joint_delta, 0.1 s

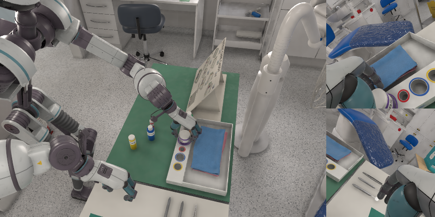R joints 64 100 -51 131 59 -52 55, 538 -476 214, -1 0 -100, 99 -14 -1, 45, tips 21 25 153, 30 91 154, 6 91 155. L joints 69 12 -57 97 16 -87 50, 743 -119 70, 1 1 -100, -99 14 -1, 57, tips 21 -18 153, 30 -95 155, 5 -96 154. Torso joints 475. Base. Camera 768 -817 999, -12 68 -73, 99 12 -4

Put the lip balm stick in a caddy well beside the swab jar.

R500500500500500500500501t500500500i500500501 L500500500500500500500505t500501500i500495500m500496500 B500500500
